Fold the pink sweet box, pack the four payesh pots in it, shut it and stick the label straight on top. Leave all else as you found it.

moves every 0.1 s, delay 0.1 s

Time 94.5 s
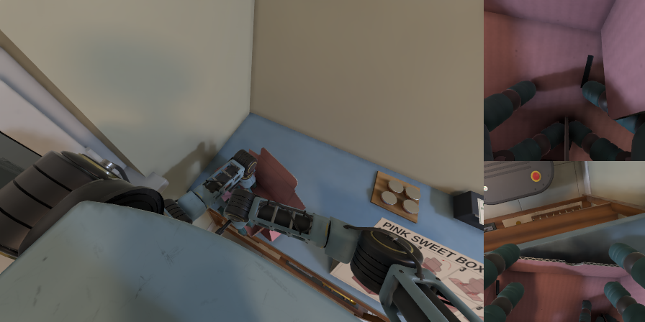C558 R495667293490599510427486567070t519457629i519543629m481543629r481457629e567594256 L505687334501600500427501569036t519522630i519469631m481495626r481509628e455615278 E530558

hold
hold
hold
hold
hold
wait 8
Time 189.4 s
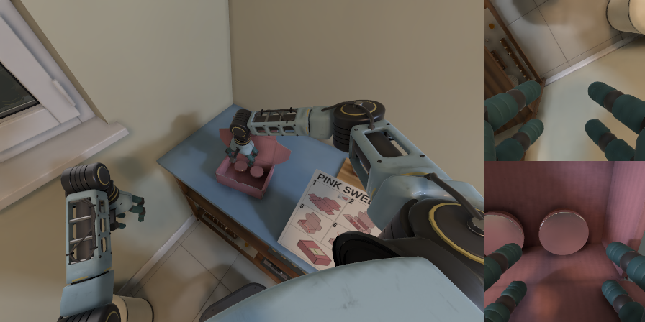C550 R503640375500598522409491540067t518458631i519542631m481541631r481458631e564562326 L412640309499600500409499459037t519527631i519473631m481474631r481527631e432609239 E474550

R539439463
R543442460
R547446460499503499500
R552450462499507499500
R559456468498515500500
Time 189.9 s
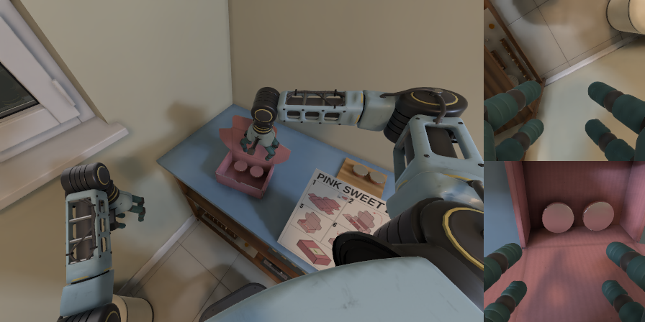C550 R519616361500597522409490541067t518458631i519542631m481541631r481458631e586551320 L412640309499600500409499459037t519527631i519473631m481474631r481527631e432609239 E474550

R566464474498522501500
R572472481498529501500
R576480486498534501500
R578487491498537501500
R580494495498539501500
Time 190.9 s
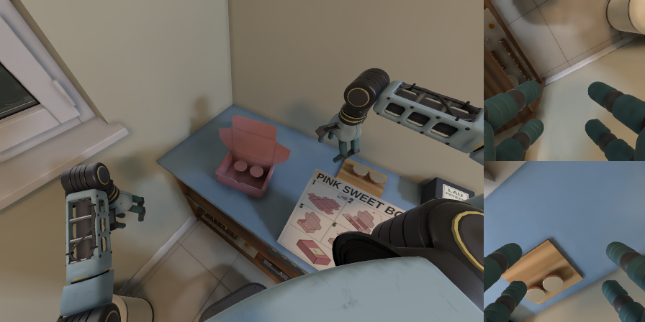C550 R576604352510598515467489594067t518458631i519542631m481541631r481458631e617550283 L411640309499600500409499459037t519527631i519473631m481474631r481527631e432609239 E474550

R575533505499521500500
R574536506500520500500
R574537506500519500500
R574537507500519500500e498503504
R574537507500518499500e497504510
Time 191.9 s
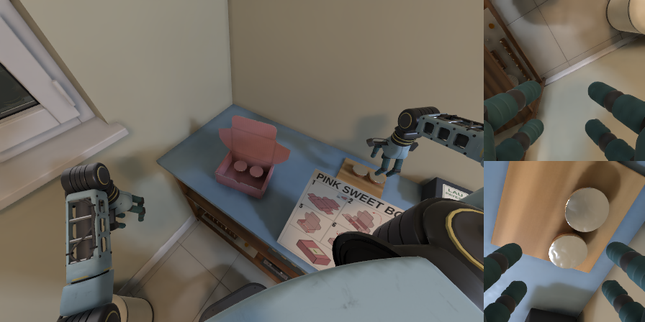C550 R634634358513599505523493597067t518458631i519542631m481541631r481458631e616552284 L411640309498600500409499459037t519527631i519473631m481474631r481527631e432609239 E474550

R523543502501505498500
R511531501
hold
hold
hold
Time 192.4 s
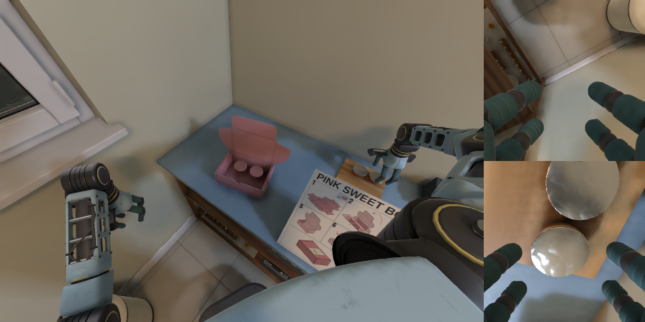C550 R645649359514599504531492595067t518458631i519542631m481541631r481458631e610555296 L411640309498600500409499459037t519527631i519473631m481474631r481527631e432609239 E474550

hold
hold
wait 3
R499498498
hold
hold
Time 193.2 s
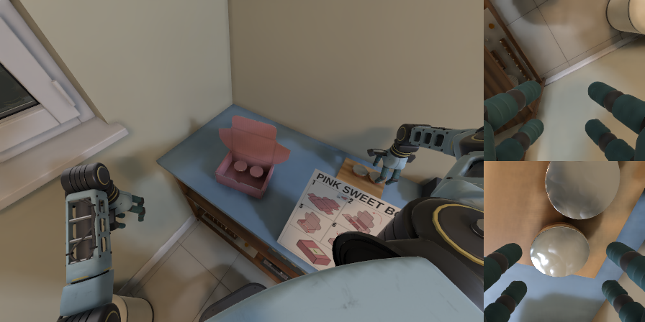C550 R645650359514599504531492595067t518458631i519542631m481541631r481458631e609555297 L411640309498600500409499459037t519527631i519473631m481474631r481527631e432609239 E474550

hold
R499510498501500500500t500506500i500495500m500495500r500505500
R499521497
R498525497t500506500i500495500m500495500r500505500
R498520498t500505500i500495500m500495500r500505500
R499512499t500505500i500495500m500495500r500505500
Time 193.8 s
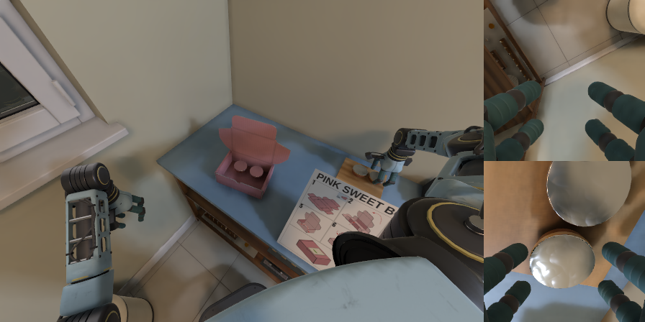C550 R645655359514599505531491595057t518464631i519538631m481537631r481462631e607557300 L411640309498600500409499459037t519527631i519473631m481474631r481527631e432609239 E474550

Rt500505500i500495500m500495500r500505500
Rt500505500i500495500m500495500r500505500
Rt500505500i500495500m500495500r500505500
Rt500505500i500495500m500495500r500505500
Rt500499500i500495500m500501500r500505500
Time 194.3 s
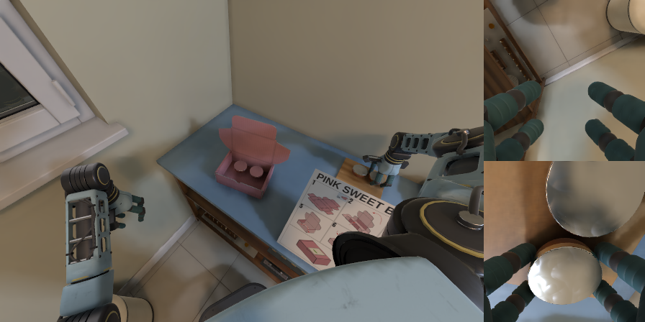C550 R645658359514599505531491595045t518470631i519531631m481531631r481469631e606559302 L411640309498600500409499459037t519527631i519473631m481474631r481527631e432609239 E474550

Ri500501500m500501500r500505500
R499498498t500503499i500497499m500496499r500503499
R499495498t500508499i500490498m500488498r500510498
R499487498t500512498i500483496m500482496r500515496
R495467498500499500500t500511498i500482496m500482496r500517496
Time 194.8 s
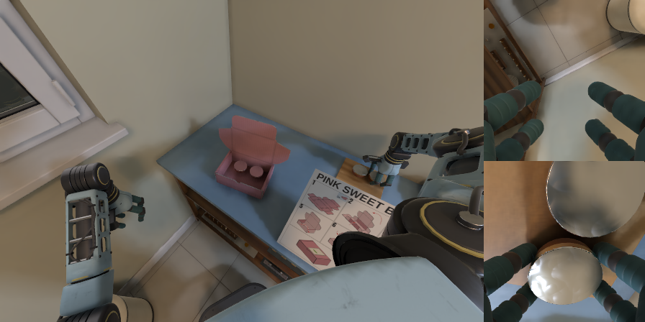C550 R645658359514599505530491595042t518471631i519530631m481531631r481472631e606559301 L411640309498600500409499459037t519527631i519473631m481474631r481527631e432609239 E474550

R488449497500496500500
R471444496500487500500i500484496
R453449495500478500500e523486456
R439456495500472499500e516489464
R431461496500468499500
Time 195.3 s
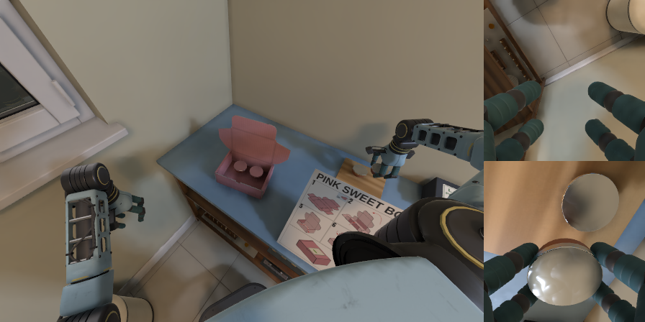C550 R637642358513599506519491598040t518472631i519528631m481529631r481473631e615552287 L411640309498600500409499459037t519527631i519473631m481474631r481527631e431609239 E474550

R428465496500467500500
R427467495500466500500
R427467494500466500500
R427467493500466501500
R426468493499467501500
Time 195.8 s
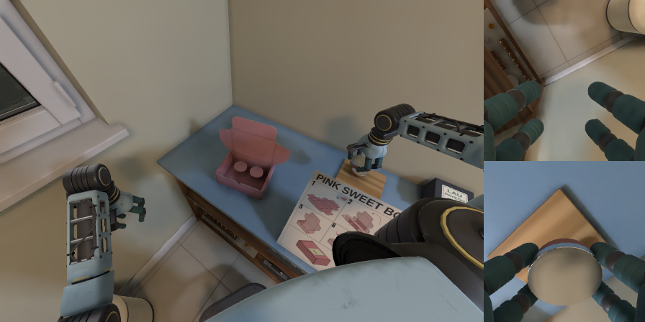C550 R608628357511599512474491596040t518472631i519528631m481529631r481473631e618550279 L411641309498600500409499459037t519527631i519473631m481474631r481527631e432609239 E474550

R426470493499468501500
R425471493499469500500
R424473492499471500500
R423477490499476501500e489504528
R422481488499480501500
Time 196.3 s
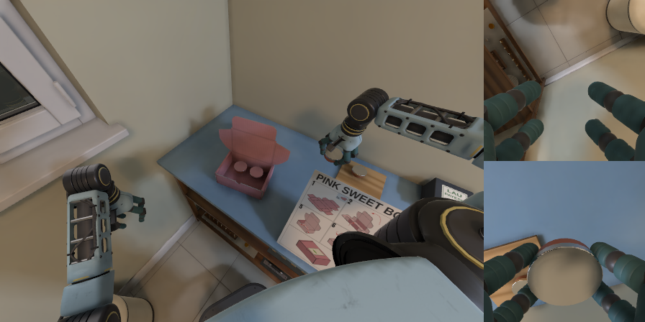C550 R579616355505599515435491576040t518472631i519528631m481529631r481473631e617550283 L411641309498600500409499459037t519527631i519473631m481474631r481527631e432610239 E474550

R422486487500485501500
R421490487500488501500
R421496488500490501500
R421502491499492501500
R423512497499492500500
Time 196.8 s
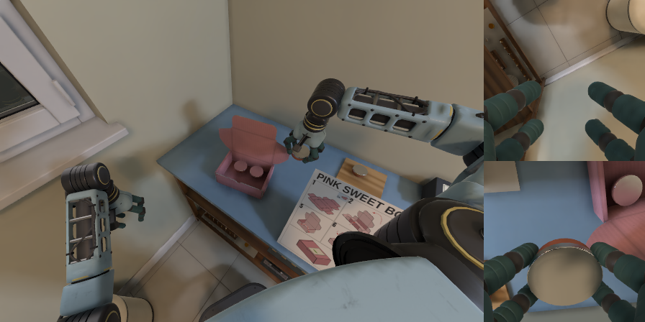C550 R547610352501599516420491560040t518472631i519528631m481529631r481473631e609550299 L411640309498600500409499459037t519527631i519473631m481474631r481527631e432609239 E474550

R426523504500492501500e448507549
R430532510500492501500e445508544
R433538515500491501500e442513538
R437542518501491501500e440518532
R439544519501491501500e439519526
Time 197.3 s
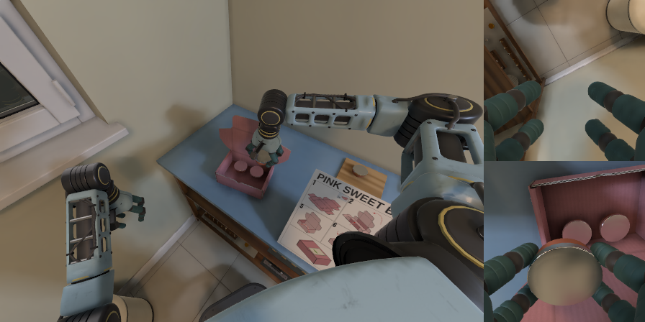C550 R518619354500599515414492551040t518472631i519528631m481529631r481473631e588553318 L412640309498600500409499459037t519527631i519473631m481474631r481527631e432609239 E474550

R443546518501492501500
R450544516501493501500
R466532510
R483518504
hold
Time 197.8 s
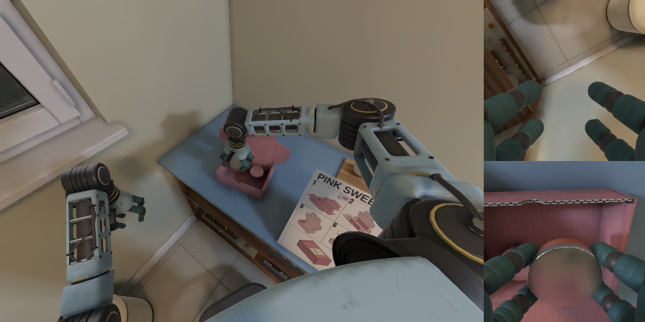C550 R496636361498599515409492542040t518472631i519528631m481529631r481473631e566561326 L412640309498600500409499459037t519527631i519473631m481474631r481527631e433609239 E474550

R500502499
R500500499500499500500
hold
hold
hold
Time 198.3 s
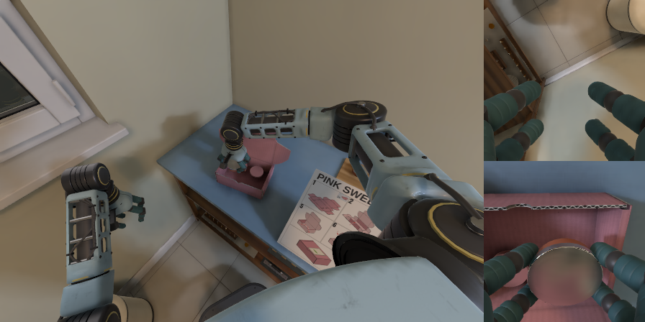C550 R494638362497599515409491540040t518472631i519528631m481529631r481473631e564562326 L412640309498600500409499459037t519527631i519473631m481474631r481527631e432609239 E474550

R501517499
R502535499
R502547499
R501547499
R501539499
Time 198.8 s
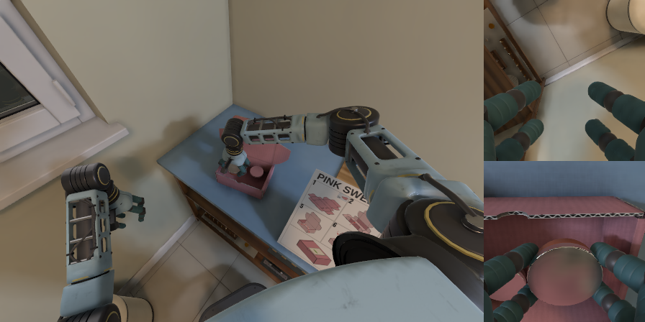C550 R494647362497599515409492540040t518472631i519528631m481529631r481473631e562566326 L412640309498600500409499459037t519527631i519473631m481474631r481527631e432609239 E474550

R500529498
R500519498
R500512498
R500506499
hold
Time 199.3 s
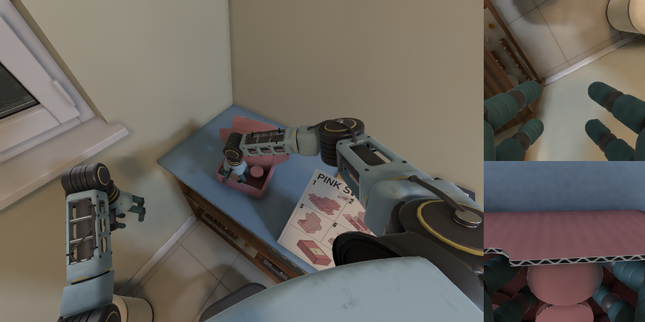C550 R495659362497599515409492540040t518472631i519528631m481529631r481473631e559572324 L412640309498600500409499459037t519527631i519473631m481474631r481527631e432609239 E474550

hold
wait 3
R501500499
R501501499
hold
hold
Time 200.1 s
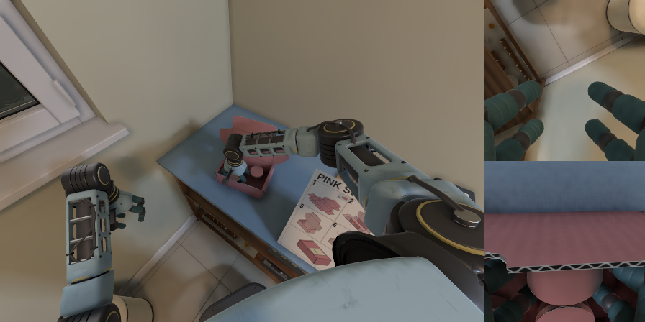C550 R495660362497599515409491540040t518472631i519528631m481529631r481473631e559572324 L412640309499600500409499459037t519527631i519473631m481474631r481527631e432609239 E474550

R501500499t500508498i500488497m500488497r500512497
Rt500503499i500496499m500496499r500504499
R501499499t500499500i500501500m500501500r500499500
R501497499t500496500i500503500m500503500r500497500e498496502
R500493499t500495500i500504500m500504500r500495500
R500487499t500486500i500512500m500512500r500485500
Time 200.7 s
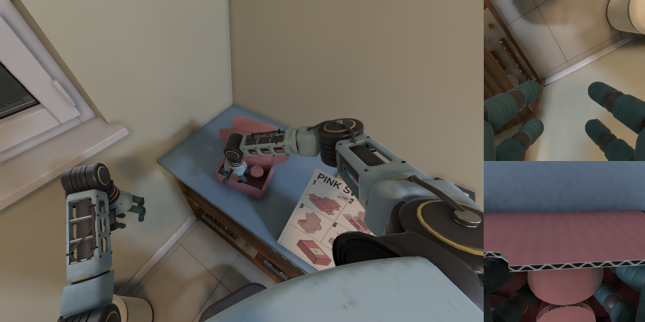C550 R495660362497599515409491540045t519470631i519531631m481532631r481471631e559572324 L412640309499600500409499459037t519527631i519473631m481474631r481527631e432609239 E474550

R500474499t500489501i500514500m500510500r500484500
R501461498i500508500m500507500r500489499
R504445497500501500500t500498500m500502500r500497500
R511435495i500499500r500501500
R525434490499502499500e534469499
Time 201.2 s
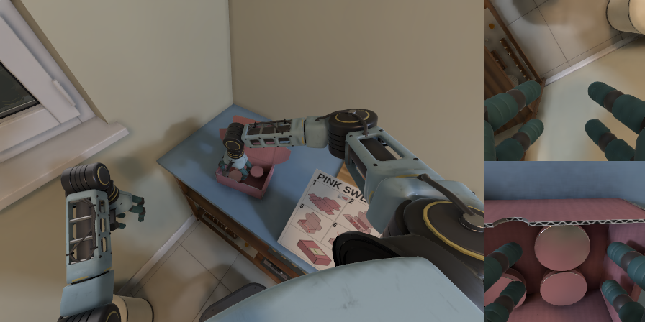C550 R496646362497599515409491541067t519458631i519542631m481541631r481457631e563566325 L412640309499600500409499459037t519527631i519473631m481474631r481527631e432609239 E474550

R539438485499503498500
R549442481498504498500
R555446479498504497500
R559449480498504497500
R563454482498504497500
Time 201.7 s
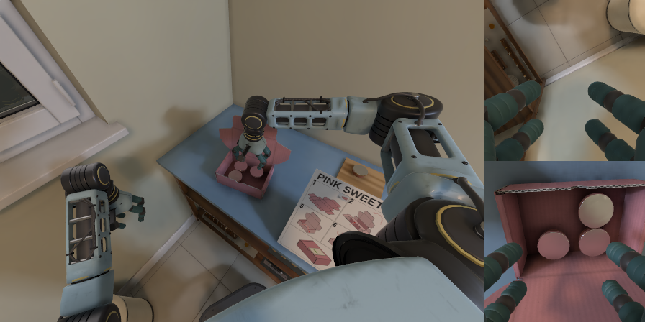C550 R512621356499599514411493544067t519459631i519542631m481541631r481458631e581555322 L412640309499600500409499459037t519527631i519473631m481474631r481527631e432609239 E474550

R567462487497505497500
R571471492497505496500
R575482498497505496500
R577490502498505496500
R579498505498505497500
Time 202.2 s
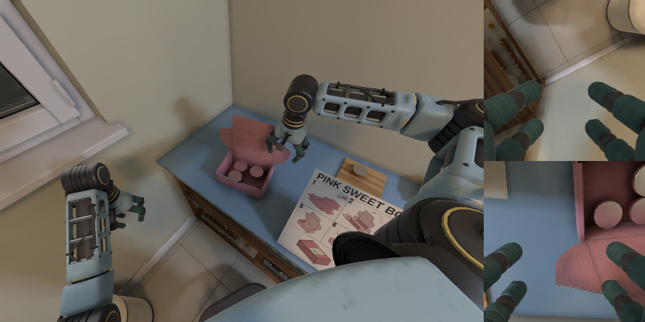C550 R540609352504599512413497550067t519459631i519542631m481541631r481458631e602550307 L412640309499600500409499459037t519527631i519473631m481474631r481527631e432609239 E474550

R579505508498505497500
R578512510498505497500
R576519511498505496500
R575524512499504496500
R574527513499504497500
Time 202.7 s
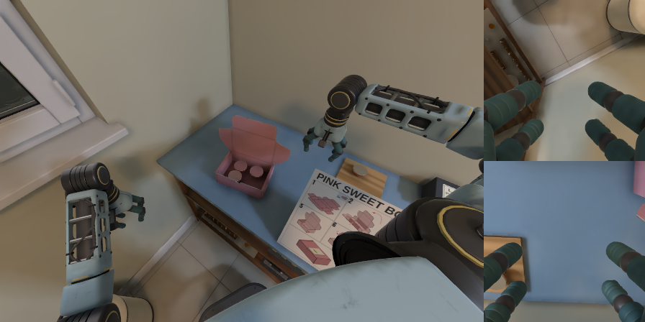C550 R572612357507599508417501556067t519459631i519542631m481541631r481458631e613549292 L411640309499600500409499459037t519527631i519473631m481474631r481527631e432609239 E474550

R573529514499504497500
R573530514499504497500
R573531513500504497500
R573531513500504497500
R572531513500504497500
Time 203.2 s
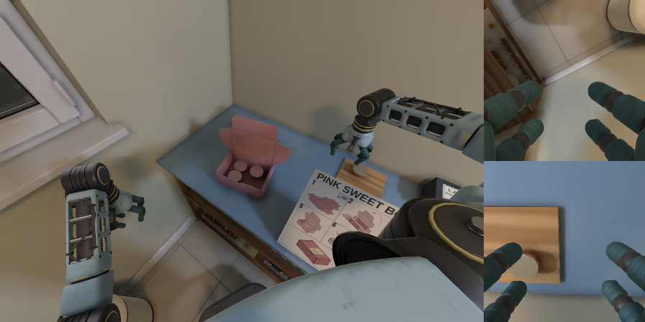C550 R601625362510599506420505560067t519459631i519542631m481541631r481458631e615549288 L411640309498600500409499459037t519527631i519473631m481474631r481527631e432609239 E474550

R571532513500504497500
R564535512500503497500
R554539510500503497500
R536543507
R521543503e481516527
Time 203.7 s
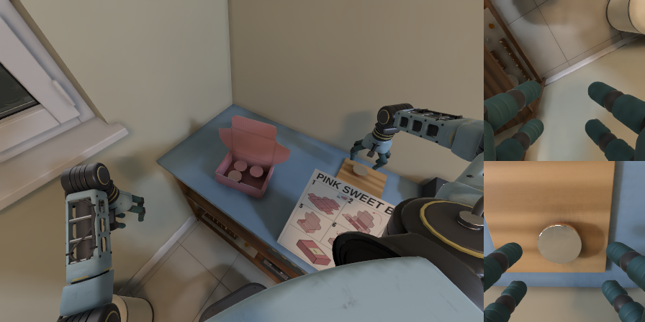C550 R627640367513599504424508564067t519459631i519542631m481541631r481458631e611552295 L411640309498600500409499459037t519527631i519473631m481474631r481527631e432609239 E474550

R509532501
hold
hold
hold
hold
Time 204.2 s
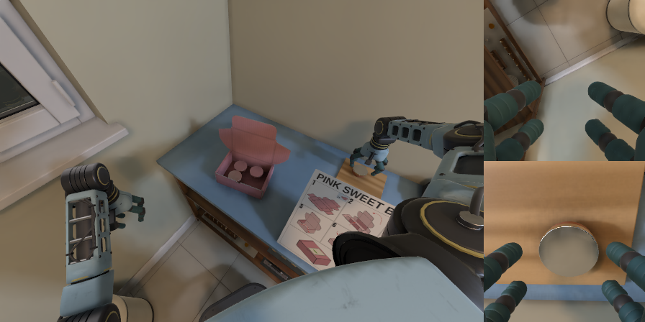C550 R631650368514599504424508565067t519459631i519542631m481541631r481458631e606557301 L411640309498600500409499459037t519527631i519473631m481474631r481527631e432609239 E474550

hold
hold
hold
R498498498
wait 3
R498511499t500505500i500495500m500495500r500505500
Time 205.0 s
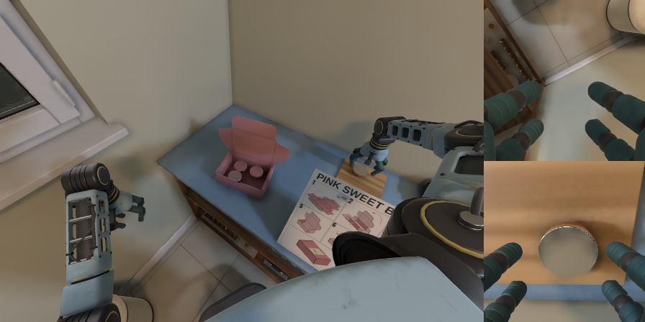C550 R631650368514599504424508565067t519459631i519542631m481541631r481458631e606557301 L411640309498600500409499459037t519527631i519473631m481474631r481527631e432609239 E474550

R498521499
R498524499t500505500i500495500m500495500r500505500
R498520499t500505500i500495500m500495500r500505500
R499512498t500505500i500495500m500495500r500505500
Rt500505500i500495500m500495500r500505500
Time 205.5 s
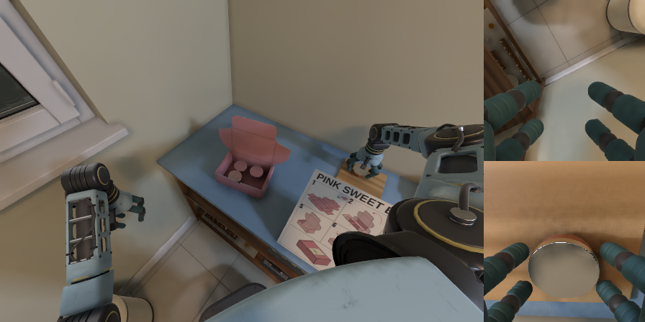C550 R630657368514599504424508564054t519465631i519536631m481535631r481464631e603560304 L411640309498600500409499459037t519527631i519473631m481474631r481527631e432609239 E474550

Rt500505500i500495500m500495500r500505500
Rt500505500i500495500m500495500r500505500
Rt500505500i500495500m500495500r500505500
Rt500502500i500495500m500495500r500505500
Ri500498500m500498500r500502500
R499498499t500505499i500492499m500492499r500508499
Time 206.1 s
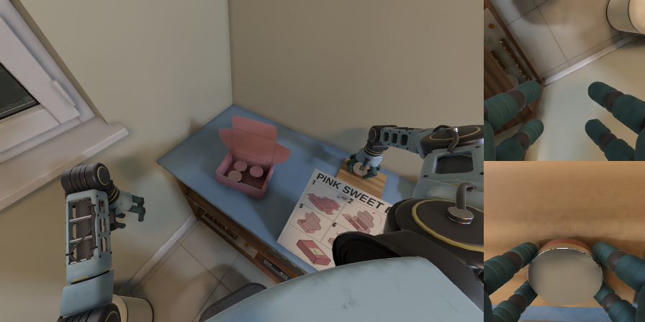C550 R630658368514599504424508565043t519471631i519530631m481529631r481470631e602561305 L411640309498600500409499459037t519527631i519473631m481474631r481527631e432609239 E474550

R499495499t500510498i500486497m500486497r500514497
R499488499t500512497i500483495m500483495r500518495
R496467498500499500500
R490448496
R474442491500498500500i500484496r500515496
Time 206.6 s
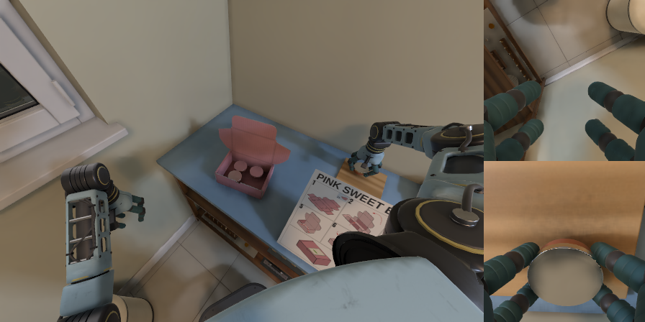C550 R630653368514599504424508564039t519473630i519528631m481528631r481473631e604559303 L411640309498600500409499459037t519527631i519473631m481474631r481527631e432609239 E474550

R456446486500498500500
R442453483500497500500
R435458482500496499500
R433461481500496500500
R432462480500496500500
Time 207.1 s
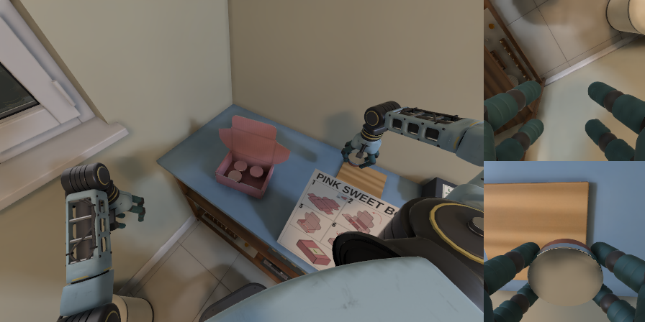C550 R610633363515599505421509561039t519473630i519529631m481528631r481473631e613551291 L411640309498600500409499459037t519527631i519473631m481474631r481527631e432609239 E474550

R432463480499496500500
R431463480499496500500
R431465480499496501500
R430466481499495501500
R428470481499495501500
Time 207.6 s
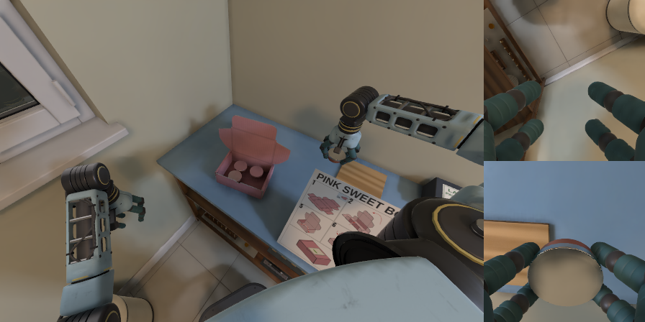C550 R583618356515599506418509557039t519473630i519529631m481528631r481473631e615549288 L411640309498600500409499459037t519527631i519473631m481474631r481527631e432609239 E474550

R426475483499495501500
R424482484499494500500
R423488486499494500500e471500542 Le500500500
R422498489500494500500
R423508492500494501500
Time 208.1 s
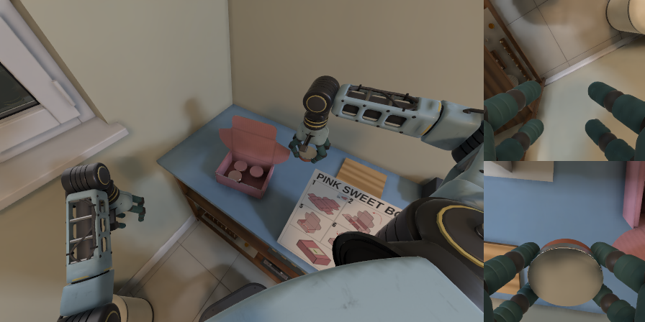C550 R553610351514599506414509550039t519473630i519529631m481528631r481473631e608550300 L411640309498600500409499459037t519527631i519473631m481474631r481527631e432609239 E474550

R427522497500494501500
R432534501500495501500
R438545505
R443552507500497501500e447517530
R449556507
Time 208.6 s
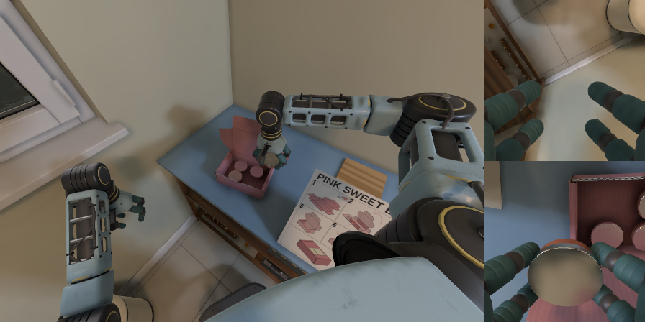C550 R525621351514599507411510544039t519473630i519529631m481528631r481473631e589553318 L412640309498600500409499459037t519527631i519473631m481474631r481527631e432609239 E474550

R456554506500498501500
R470539504
hold
hold
R499502498
